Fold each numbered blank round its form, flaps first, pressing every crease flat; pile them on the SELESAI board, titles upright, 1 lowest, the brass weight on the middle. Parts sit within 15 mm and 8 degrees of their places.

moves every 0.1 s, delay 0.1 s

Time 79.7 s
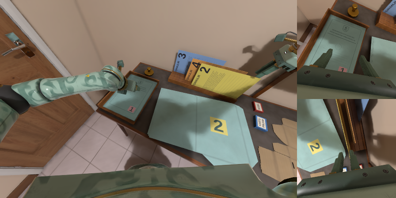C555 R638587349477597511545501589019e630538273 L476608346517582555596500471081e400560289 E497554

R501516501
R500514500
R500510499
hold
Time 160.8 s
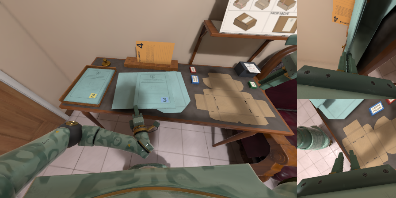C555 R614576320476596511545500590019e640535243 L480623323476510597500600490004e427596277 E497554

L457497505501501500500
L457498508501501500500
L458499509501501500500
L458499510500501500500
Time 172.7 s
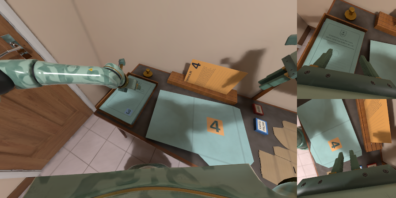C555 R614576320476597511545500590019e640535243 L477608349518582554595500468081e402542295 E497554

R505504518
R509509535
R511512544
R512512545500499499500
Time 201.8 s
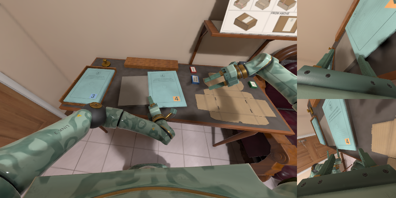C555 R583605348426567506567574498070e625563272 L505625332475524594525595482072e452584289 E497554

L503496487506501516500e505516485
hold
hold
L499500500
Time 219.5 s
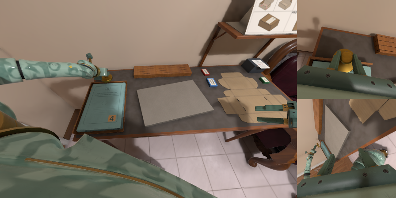C555 R625605303436567537560574470070e631563216 L425617383501571570600500498033e381543298 E522554

L504500445500506500500
L504500445500506500500
L505500445501506500500
L505501445500506500500e487495470
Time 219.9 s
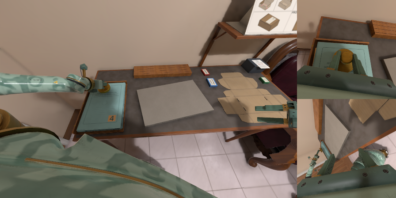C555 R625605303436567537560574470070e631563216 L426618360507571570599500489033e373541284 E522554

L504501449500506499500e490496470
L503499468e495496481
L502497488e499498494
Le500501498
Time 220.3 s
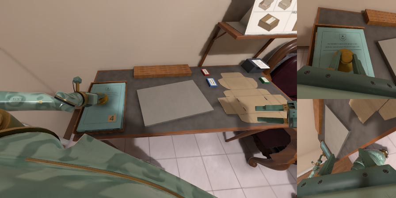C555 R625605303436567537560574470070e631563217 L428619340513571570598500482033e369539273 E522554

hold
hold
hold
hold
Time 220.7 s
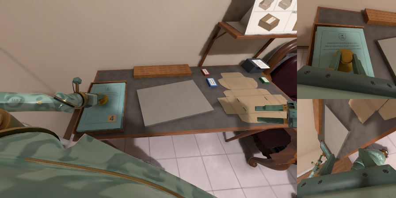C555 R625605303436567537560574470070e631563216 L428619340513571569598500482033e369539273 E522554

L503506500
L505513500501501500500
L503514500
L501511499
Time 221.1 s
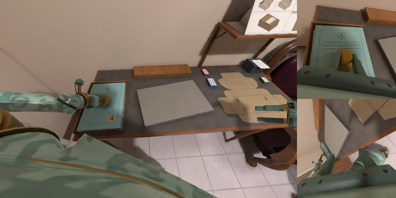C555 R625605303436567537560574470070e631563216 L429623340513570570598500481033e370540276 E522554

L500508498
L500505498
L500504499
L499502499
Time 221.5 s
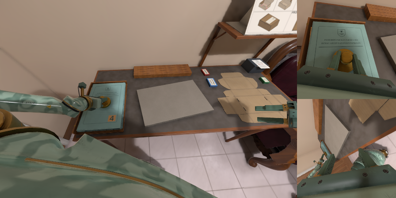C555 R625605303436567537560574470070e631563216 L429627340514570570598500481033e372542280 E522554

L499500499
hold
hold
L500498499
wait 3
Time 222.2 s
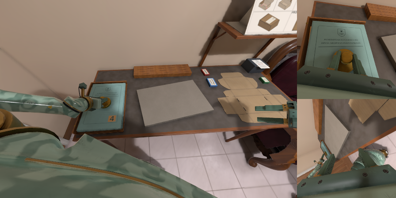C555 R625605303436567537560574470070e631563216 L429628340513570570598500481033e372542281 E522554

L500498499
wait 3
L500499499500500500510
L500499499500500500507
hold
hold
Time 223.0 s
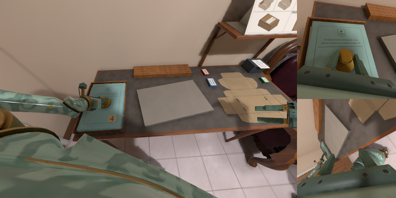C555 R625605303436567537560574470070e631563217 L429628340513570570598500481040e372542281 E522554

L500500500500500500540
hold
hold
hold
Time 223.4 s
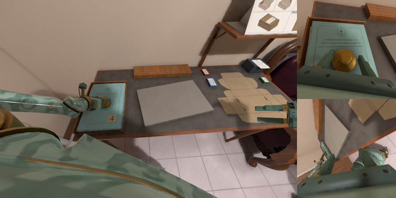C555 R625605303436567537560574470070e631563216 L430628340513570570598500481080e372542281 E522554

L499496499
L498479496502500499500
L496462496505499499500
L491458505507496499500
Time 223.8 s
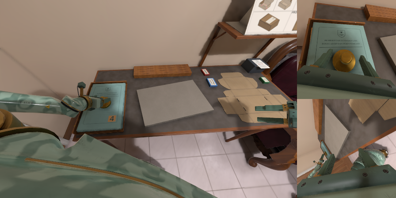C555 R625605303436567537560574470070e631563216 L429624339514570570598500481080e370540277 E522554

L486460517508492499500
L482463526509490499500
L481467526508490499500e498500490
L488480515505494500500e499503494
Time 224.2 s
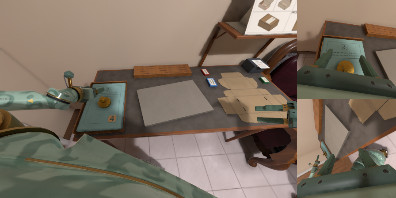C555 R625605303436567537560574470070e631563216 L424606346507561579600500491080e368537267 E522554

L497493505502498500500
hold
hold
L500500499
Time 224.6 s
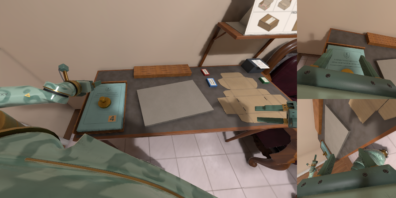C555 R625605303436567537560574470070e631563217 L421602350503558582600500497080e368538266 E522554

hold
hold
hold
hold
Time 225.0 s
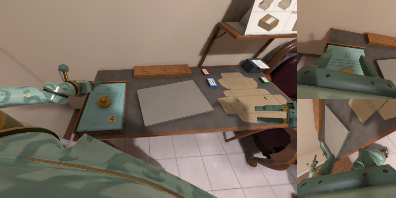C555 R625605303436567537560574470070e631563217 L421602350503557582600500497080e368538266 E522554

hold
hold
hold
hold
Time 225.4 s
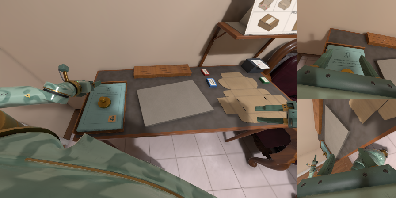C555 R625605303436567537560574470070e631563217 L421602350503557582600500497080e368538266 E522554

done
